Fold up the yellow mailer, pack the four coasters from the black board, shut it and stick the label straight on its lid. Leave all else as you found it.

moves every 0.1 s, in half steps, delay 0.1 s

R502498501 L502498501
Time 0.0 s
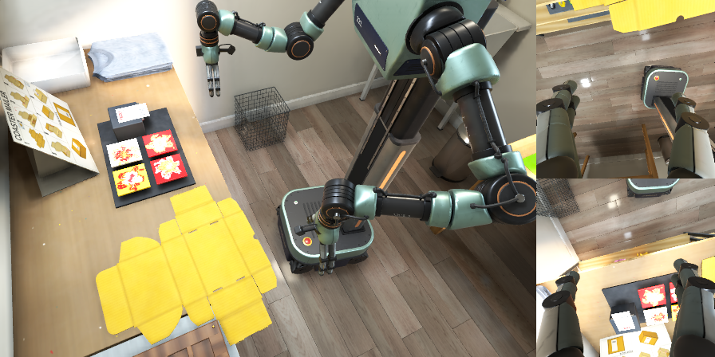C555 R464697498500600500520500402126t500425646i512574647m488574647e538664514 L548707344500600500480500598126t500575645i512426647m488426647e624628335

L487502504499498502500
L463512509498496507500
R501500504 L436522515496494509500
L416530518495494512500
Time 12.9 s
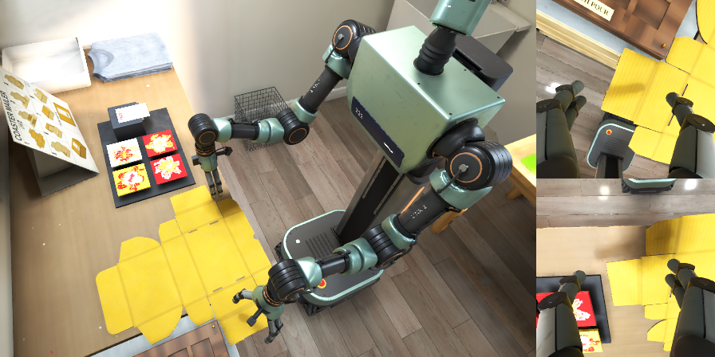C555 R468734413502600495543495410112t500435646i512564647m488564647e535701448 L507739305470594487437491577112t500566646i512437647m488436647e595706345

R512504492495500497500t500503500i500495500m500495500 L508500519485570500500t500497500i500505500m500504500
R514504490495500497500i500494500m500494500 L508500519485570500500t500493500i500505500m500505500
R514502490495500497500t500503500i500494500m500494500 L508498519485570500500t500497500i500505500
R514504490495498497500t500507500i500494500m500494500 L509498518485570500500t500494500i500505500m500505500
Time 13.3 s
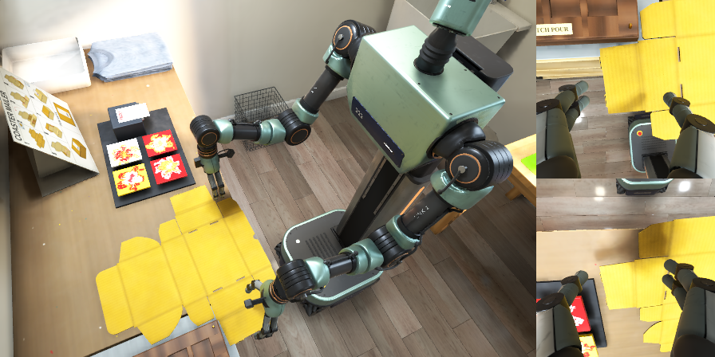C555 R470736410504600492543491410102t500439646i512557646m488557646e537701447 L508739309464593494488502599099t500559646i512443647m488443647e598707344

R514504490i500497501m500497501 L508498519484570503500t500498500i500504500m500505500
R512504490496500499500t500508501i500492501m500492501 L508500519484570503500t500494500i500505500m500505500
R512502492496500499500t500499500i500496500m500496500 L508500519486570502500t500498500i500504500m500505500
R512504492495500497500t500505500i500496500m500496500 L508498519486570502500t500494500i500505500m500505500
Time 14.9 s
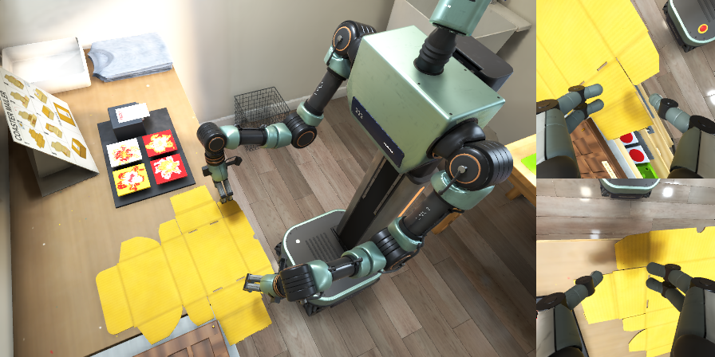C555 R478739403509598482544480412056t500462637i512535636m488535636e542704447 L513739325475594522588531464057t500538637i512465635m488465635e597707344

R508500498498500499500t500502496i500496495m500496495 L506498519486568502500t500497496i500504495m500504495
R507500496t500504495i500495497m500495497 L506498519486568502500t500496495i500505498m500505498
R507500496498500499500t500507496i500499500m500499500 L506498521485570500500t500497498i500501500m500501500
R505500496t500504502i500496499m500496499 L508498519485566498500t500496501i500505499m500505499
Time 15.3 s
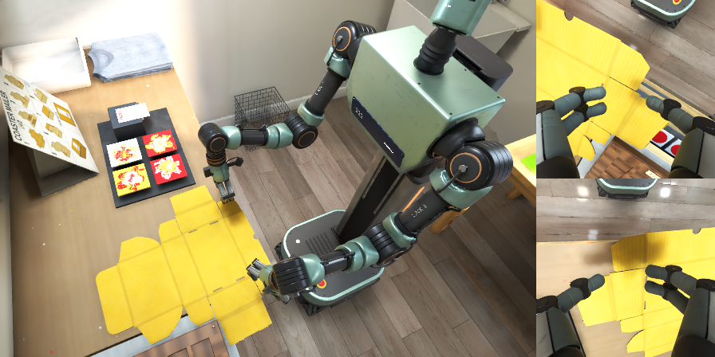C555 R479739402510598481544478413048t500466632i512531631m488531631e542704446 L514740328484596522564527428047t500534631i512470631m488470631e592706348

R504500499t500498502i500497500m500497500 L504498513491542498500t500501501i500502500m500502500
Rt500501498 Lt500497498
Ri500499500m500499500
Rt500504497 Lt500499498i500502499m500503499
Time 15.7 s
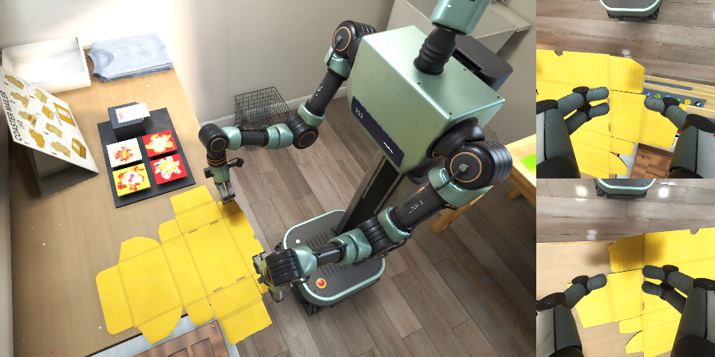C555 R479740402510597480543478413042t500469630i512528631m488528631e543704446 L515740330490597521544523413042t500530630i512472631m488472631e590705350

R502498501t500505498i500496499m500496499 Lt500498500i500501500m500501500
Rt500501500i500500499m500500499 Lt500499500
R503498503i500501500m500501500 Lm500499500
hold
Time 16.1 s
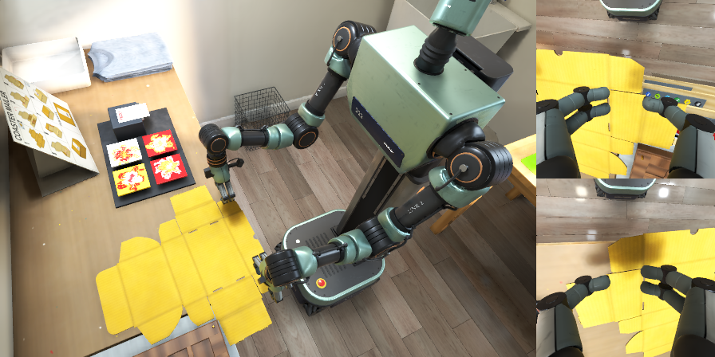C555 R479740402510597480543478413037t500472629i512526630m488526630e543704446 L515740330490597521544523413040t500529630i512473631m488473631e590705350

hold
R502496501
hold
hold
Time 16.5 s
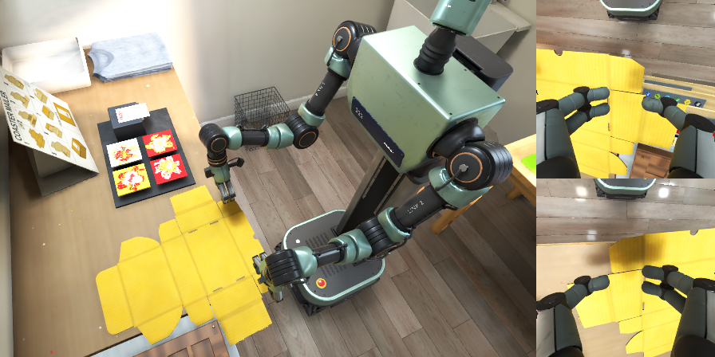C555 R479739402510597480543478413040t500471629i512528631m488528631e543704447 L515740330490597521544523413040t500529630i512473631m488472631e590705350

R507530502 L507530502498500501500
R511560503502498501500 L510560505496500499500
R511568503 L510566507
R506550500 L506550507
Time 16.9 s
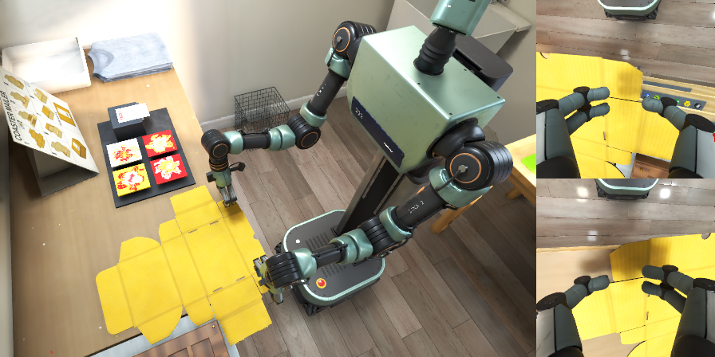C555 R481749402510598481544479413040t500471629i512528631m488528631e546705447 L516749331491598519544521413040t500529630i512473631m488472631e593706352

R504538501501500502500 L505538503498500501500
R502524501 L502528501
R502514501502500501500 L501516502
hold
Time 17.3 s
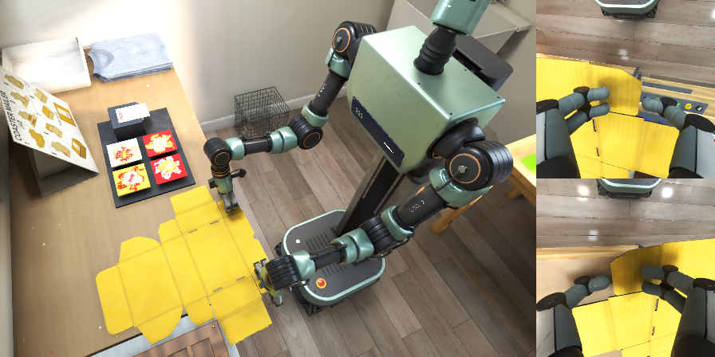C555 R481754403509598483545481413039t500472629i512528631m488528631e547706447 L517756331491598518544520413040t500529630i512473631m488472631e594707353

R504504499500500500500
hold
hold
Rt500499502 L502498501
R505502496 L500498506
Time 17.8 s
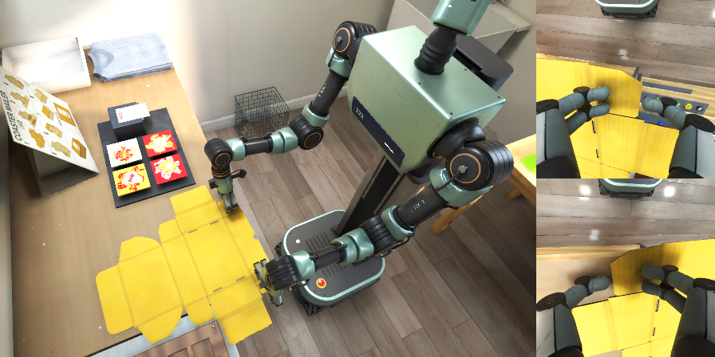C555 R481755403509598483545481413039t500472629i512528631m488528631e547706447 L517756331491598518544520413040t500529630i512473631m488472631e594707353

R509502487 L496498514
R512498484t500499502 L492492515
R509490489t500499502 L495484510
R508486491 L498478507
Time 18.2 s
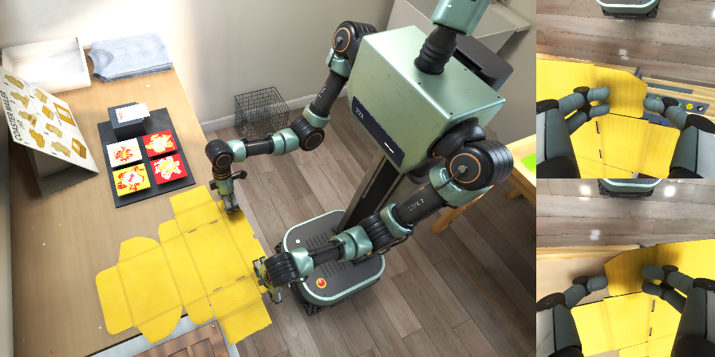C555 R482754401509598483545481413043t500468631i512528631m488528631e548706445 L516754333491598518544520413043t500532630i512473631m488472631e593707355

R507482494498500499500t500503500 L500478506t500496499
R507476494496500499500 L500478506502500501500
R506474492495500497500t500506498 L498476509504500501500t500495499
R507472490493500496500t500507497 L497474511507500502500
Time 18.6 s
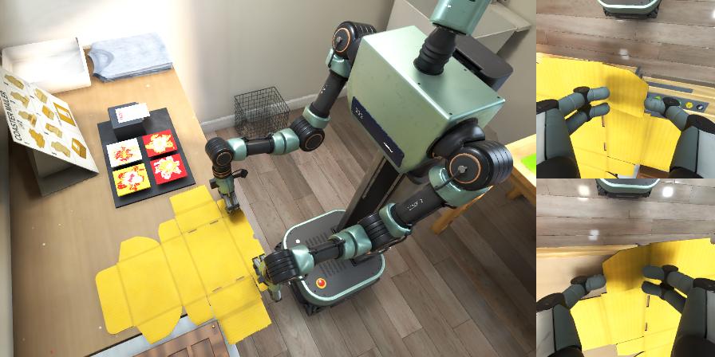C555 R483749400510598481544479413044t500466632i512528631m488528631e548705445 L515749334490598519544522413042t500532630i512473631m488472631e592706355

R507472488488500495500t500508497 L496472514510500505500t500494499
R510470483481500491500t500509496 L492474517517500510500
R512470478473500485500 L492474521527502515500t500493499
R518474468465500481500t500509497 L488476529534502517500t500493499
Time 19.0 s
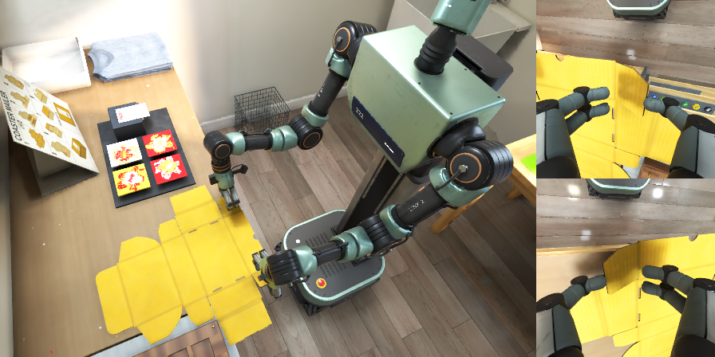C555 R483744398514595471542467415042t500468629i512528631m488528631e545705448 L514744336485594529543533416041t500531629i512473631m488472631e593706352

R522482460465498481500t500509498 L483484536536500517500
R523492458468498482500t500506501 L480490539534500515500t500496501
R519488465473500487500t500498502 L483486534527500513500t500499501
R520490469478500488500t500495502 L487490535522500512500t500500501
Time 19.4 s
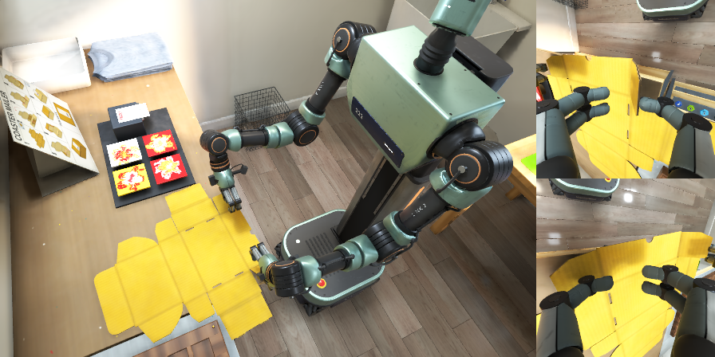C555 R487741390525584451538445425035t500476628i512528631m488528631e544706452 L510741344476584549538555426036t500525629i512473631m488472631e595707348

R519496472481500491500 L487498535517500510500t500501500
R517504472486500494500 L487508533512500507500t500502500
R517512472 L484512532507500504500t500502500
R515516473496500499500 L488518529505500503500t500502500
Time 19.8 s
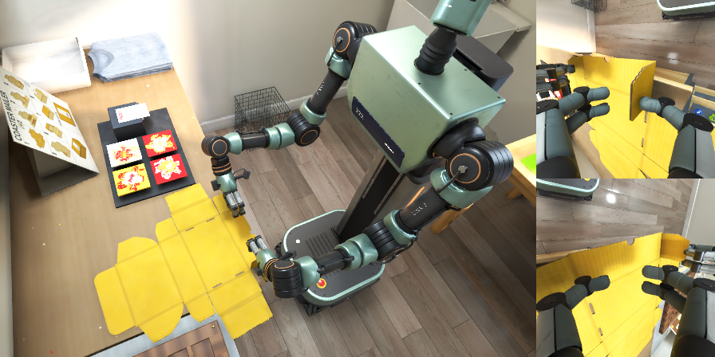C555 R491742382529577443535436431039t500472629i512528631m488528631e545706450 L507742351471577557535564431038t500527629i512473631m488472631e595707350

R514522475 L488522524
R511524482 L494524521t500502501
R511522486 L494522516
R507518494 L497518511
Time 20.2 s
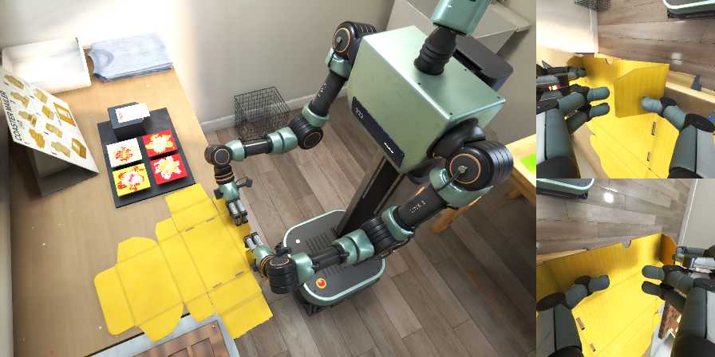C555 R493747379529577443535436432039t500472629i512528631m488528631e548706447 L505747355471576558535565432039t500528629i512473631m488472631e594707353

R503510497 L499512504t500502501
R498494513504500501500 L510496491495500497500
R492476538510500505500t500499501 L526474469488500495500
R489470553517500510500t500500501i500499500m500499500 L534468461481500491500t500501501m500501500
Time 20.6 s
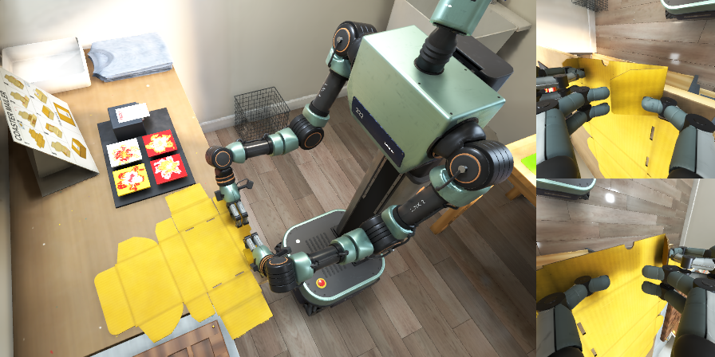C555 R492746382528579445536439430039t500471629i512528631m488528631e548706448 L507746352472579555536561430040t500529630i512472631m488472631e595707353

R492482550522500512500 L535484465478500488500t500499500i500501500
R495498539524500512500t500502500 L531500472478500488500t500498499
R498510528522500510500t500504498i500498499m500498499 L523512479478500490500t500495498i500504499m500503499
R499512519517500508500t500500499i500499500m500499500 L515514487483500490500
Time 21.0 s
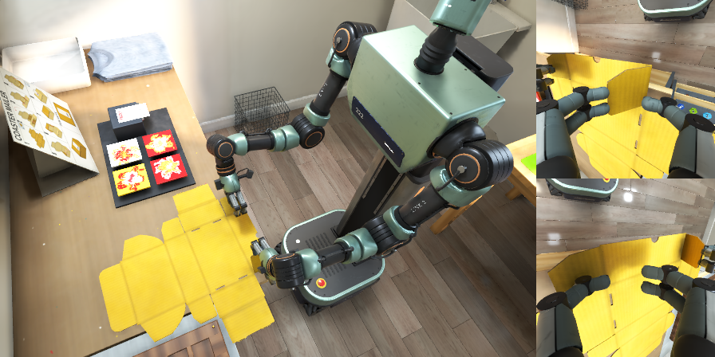C555 R491746391520589460540455420036t500474629i512526630m488526630e549707449 L513746345479589540540545420036t500527629i512474630m488473630e596708354

R499510511512500507500t500504498i500496499m500496499 L509512495488500493500
R501506504t500509497i500492498m500492498 L504506499493500496500
Rt500501501i500498500m500498500 Lm500502500
Rt500501501i500498500m500498500 L502500499i500501500
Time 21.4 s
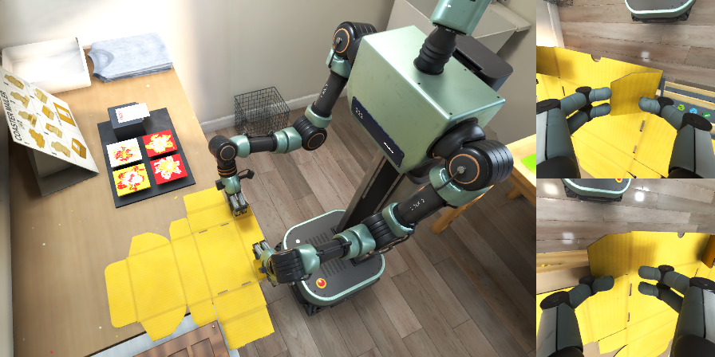C555 R490747392519591463541459419025t500479627i512521629m488521629e551707447 L514747345482591536541540419033t500525628i512475630m488474630e596708357

Rt500504499i500495499m500495499 Lt500499500m500503500
Rt500498501i500501501m500501501 Lt500499500i500502500
Rt500501500i500498500m500498500
Rt500498502i500502502m500502502 Lt500499500i500502500m500503499
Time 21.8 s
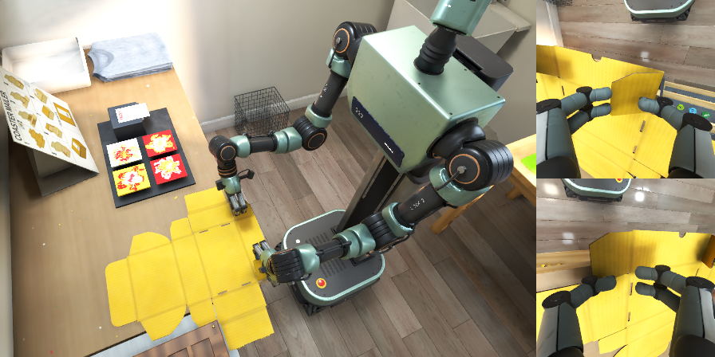C555 R490747392519591463541459419025t500478628i512520630m488520630e551707447 L514747345482591536541540418031t500524628i512477630m488475630e596708357

Rt500503500i500498500m500498500 Lt500498500i500502500
Rt500505498i500496499m500496499
Rt500500501i500499500m500499500 Lm500503500
Rt500498501i500501501m500501501 Lt500499500
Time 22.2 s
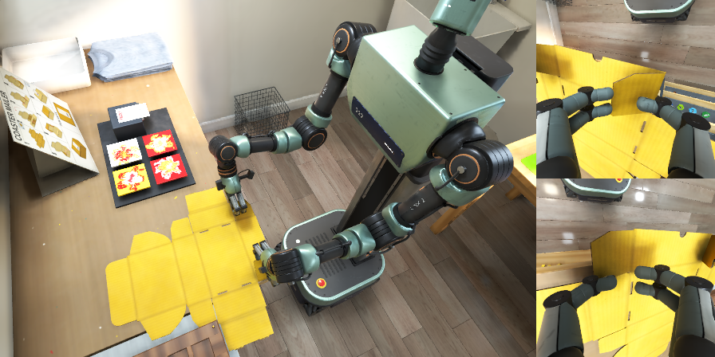C555 R490747392519591463541459419021t500481629i512518630m488518630e551707447 L514747345482591536541541418028t500522628i512478630m488476630e596708357

Li500502500m500503500
Lt500499500
Lt500499500m500503500
Lt500499500i500502500
Lt500499500
Lt500499500m500503500
Lm500504499
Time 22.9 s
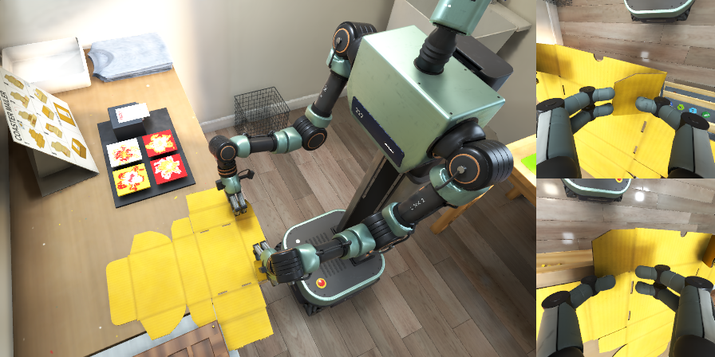C555 R490747392518591463541459419024t500479629i512520631m488520631e551707447 L514747345482591536541541418026t500521628i512479630m488477630e596708357

Rt500502500i500499500m500499500 Lt500499500i500502500
Rt500504499i500497499m500497499
Rt500502499i500499499m500499499
Rt500504499i500497499m500497499
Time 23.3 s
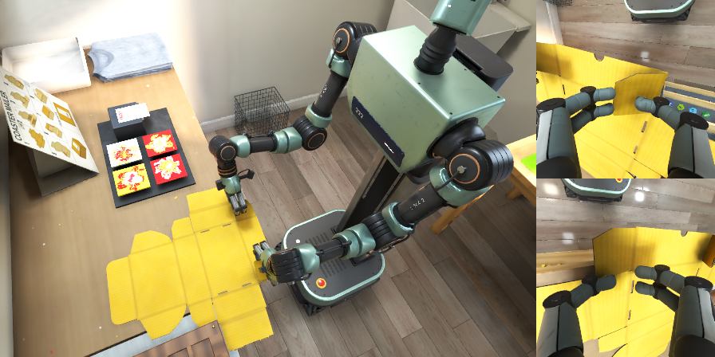C555 R490747392518591463541459419020t500481629i512518630m488518630e551707447 L514747345482591536541541418024t500520629i512480630m488478630e596708357

Rt500499500i500499500m500499500 Lt500499499i500502499
Rt500502499i500498499m500498499
Rt500499501i500500501m500500501 Lt500499500
Li500501500
Lm500503499
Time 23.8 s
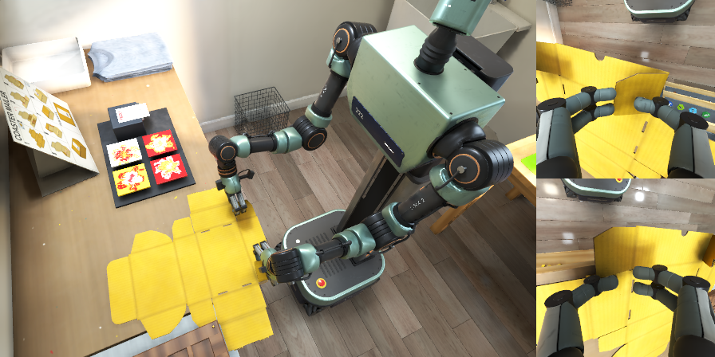C555 R490747392518591463541459419018t500482629i512517631m488517631e551707447 L514747345482591536541541418022t500519628i512481630m488479630e596708357

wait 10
Lt500499500i500502500m500504500
hold
hold
Lm500503499
hold
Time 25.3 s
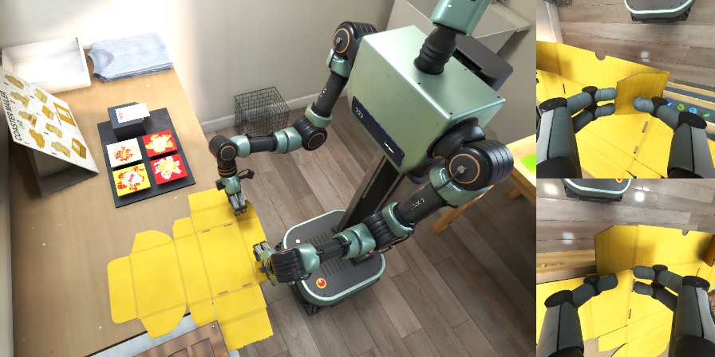C555 R490747392519591463541459419018t500482629i512517631m488517631e551707447 L514747345482591536541541418020t500518628i512482630m488480630e596708357

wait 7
R501500498
hold
hold
hold
R501480502t500497500i500503500m500503500 L501492502
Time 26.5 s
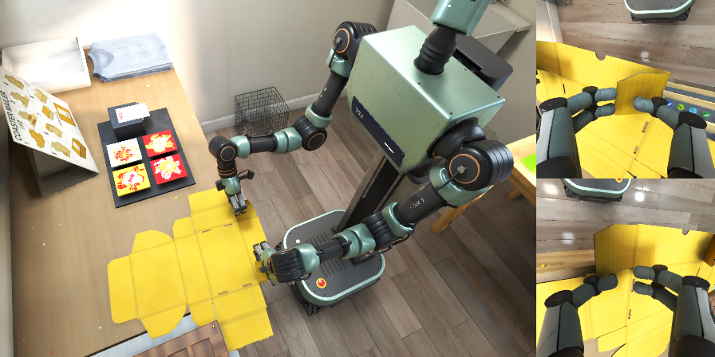C555 R490747392519591463541459419018t500482629i512517631m488517631e551707447 L514747345482591536541541418020t500518628i512482630m488480630e596708357

R501466502 L499486502t500503501i500498501m500501500
R502472506502500501500t500497500i500503500m500503500 L499484502t500505501i500496501m500498501
R505486509504500501500t500498500i500502500m500502500 L504488499500502500500t500506501i500495501m500496501
R504496513504500501500 L518494484500510500500t500505501i500496500
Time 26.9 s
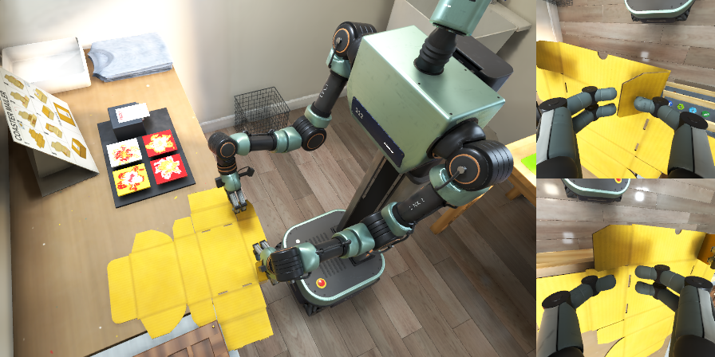C555 R490743393518592464541460418024t500479629i512520631m488520631e550707447 L514745345482591536541540418024t500521629i512480631m488480630e595707357

R503498512502500501500t500499500i500502500m500502500 L530500468500516500500t500504501m500497500
R503498512503500503500t500499500i500501500m500501500 L531504464500518500500
R503498512505502503500t500499500i500501500m500501500 L526504469500516500500t500497500i500501500m500501500
R502498514t500499500 L518504482500510500500i500502500m500502500
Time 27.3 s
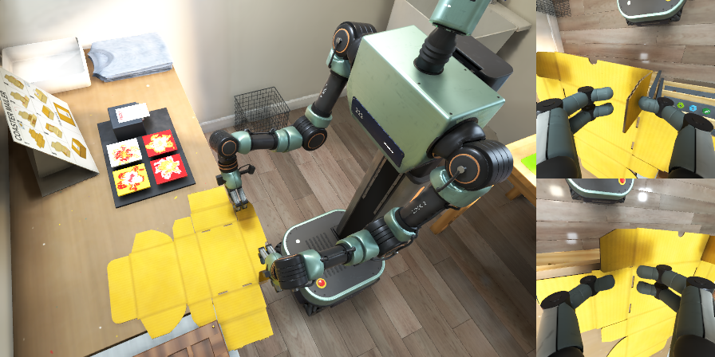C555 R491742395516593467541463417027t500477629i512522631m488522631e551707447 L519745339486592538532540414031t500525630i512477630m488477631e598708350

R502498514502500501500t500498500i500501500m500501500 L508506493t500495500i500504500m500504500
R502498514503500503500t500499500 L504508499t500498499i500501500m500501500
R502498514505500503500t500499500i500502500m500502500 L502506499t500495497i500503498m500504498
R504498513 Lt500497500i500504500m500505500
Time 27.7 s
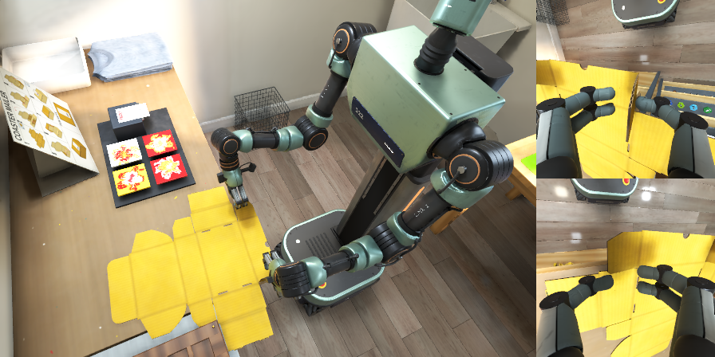C555 R491742398515594469541465416029t500476629i512522631m488522631e552707448 L520747338487592538530540414024t500521629i512480630m488480631e599708348

R503498512504502501500t500498501 L501500502
R503498512504502501500 Lt500498501i500504501m500504501
R503498512505500503500t500498500i500501500m500501500 Lt500497500i500504500m500505500
R502498514 Lt500497500i500505500m500505500
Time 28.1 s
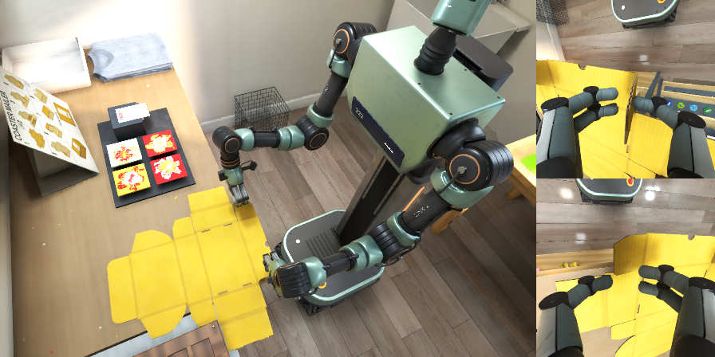C555 R491742400514595472541468414032t500475630i512524631m488524631e553708449 L520747338487592538530540414016t500517629i512484630m488485631e599708348

R502498514502500501500i500501500m500501500 Lt500497500i500505500m500505500
R502498514502502501500 Lt500496500i500505500m500505500
R502498514505502503500t500499500i500502500m500502500 Lt500496500i500505500m500505500
R504498513 Lt500496500i500505500m500505500
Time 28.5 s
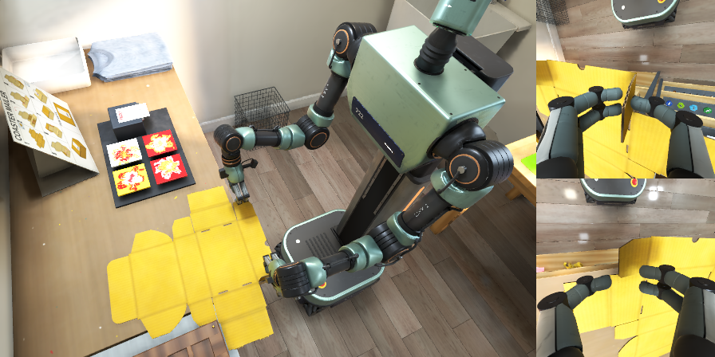C555 R491742403512596474541472413034t500474629i512525631m488525631e554708450 L520747338487592538530540414005t500513630i512490630m488491631e599708348

R503498512502500501500 L502498501t500496500i500505500m500505500
R501498512505500503500t500499500 L505498511500498500500t500498500i500504500
R502496514t500498500i500501499m500501499 L508498521500494500500t500495496i500503497m500504497
R504496513502502501500 L510498528500494500500t500490492i500507495m500508494
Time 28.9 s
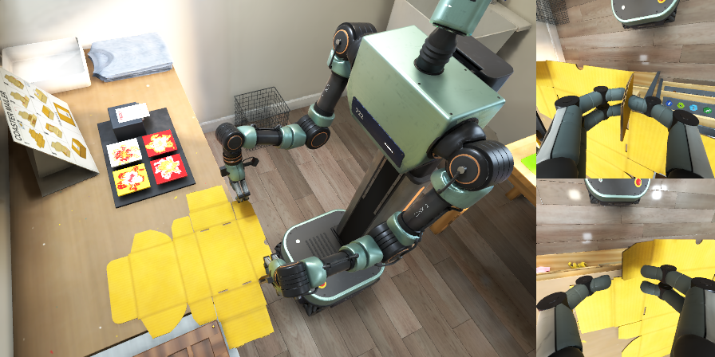C555 R491742405511597477541474413037t500473629i512526631m488526631e554709451 L521747339487592538531540414000t500511630i512494631m488494631e600708350

R504498513502502501500i500501500m500501500 L510498528501494502500t500486489i500510493m500511492
R502498514505500503500i500501500m500501500 L510498526501492502500i500509494m500510493
R501498512 L508498527500492500500t500486491i500510495m500511494
R502498508502500501500 L508498527500494500500
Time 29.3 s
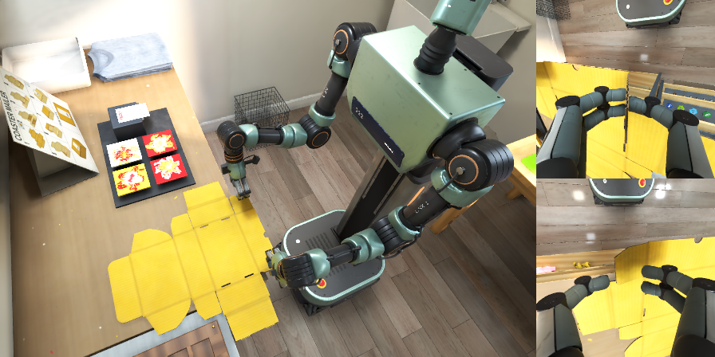C555 R492742408510597479541477412039t500471629i512527631m488527631e555709452 L522747344484591537536541416000t500510629i512495629m488495630e602710357

L507498525500494500500
L507500517t500486490i500510494
L504498507
hold
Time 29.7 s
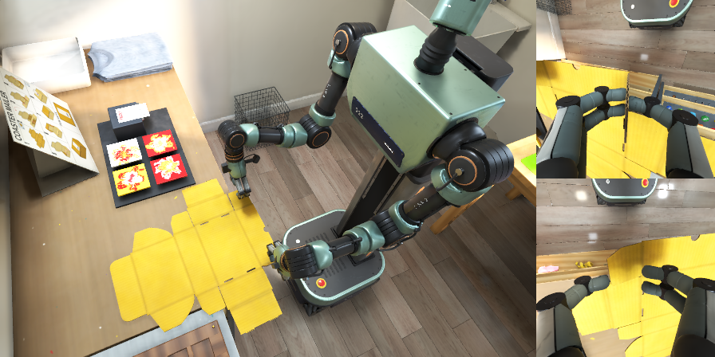C555 R492742409510597480541478412039t500471629i512528631m488528631e555709452 L523747348483591537539540417000t500510629i512495630m488495630e604710361

hold
R497526503496498499500 L502498499
R493552504493498496500 L503498497
R495558506493498496500 L503498497
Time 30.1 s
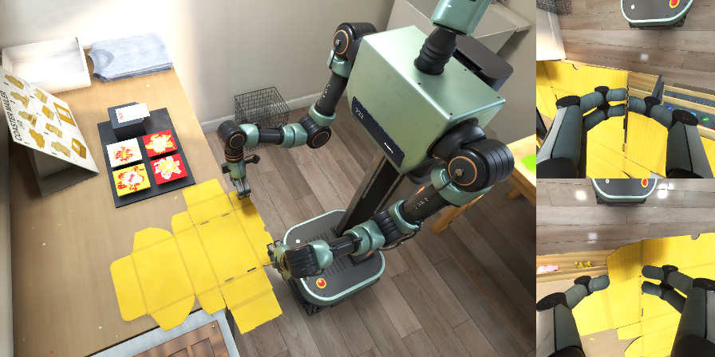C555 R491746409510597478542476412039t500471629i512528631m488528631e555709455 L524747348483591537539541417000t500510629i512495630m488495630e604710360

R499542498491498496500 L503498497
R508522485
R514502477
R513486480
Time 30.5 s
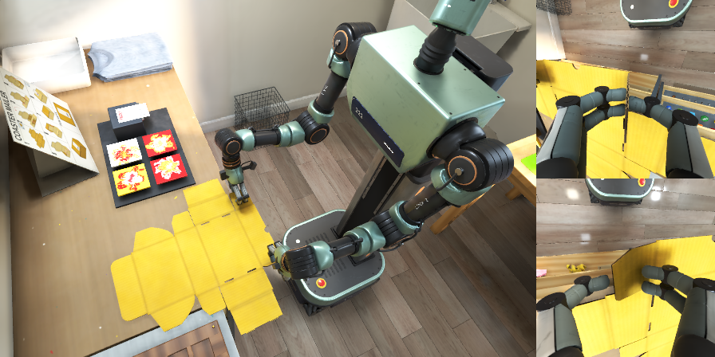C555 R491753407513596474542471414039t500471629i512528631m488528631e556710455 L524747348483591537538541417000t500510629i512495630m488495630e604710360

R507476488
R504470493498500499500
R506466492493500496500
R509464487486500494500
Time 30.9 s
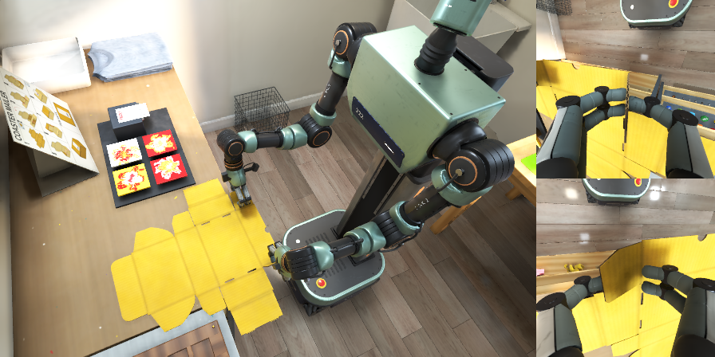C555 R493749404514595473542470414040t500471630i512528631m488528631e556709453 L524747348483591537538541417000t500510629i512495630m488495630e604710360

R511464482480500489500
R514470475475500486500
R514476471471500486500
R518484468473500487500
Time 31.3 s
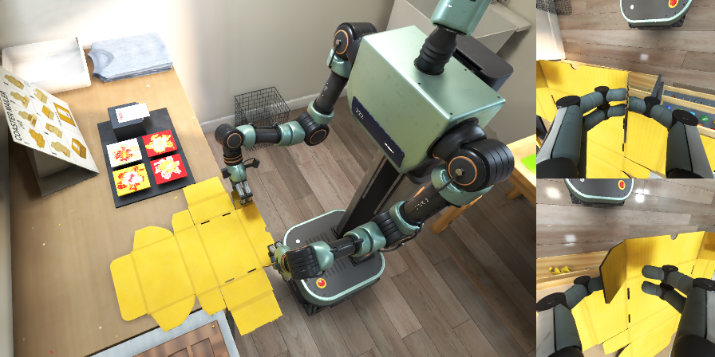C555 R495742399521587457538452421040t500471630i512528631m488528631e553709457 L524747348483591537538540417000t500510629i512495630m488495630e604710360

R520490467476500488500
R520496467481500491500
R518504468485500492500
R518510468488500495500
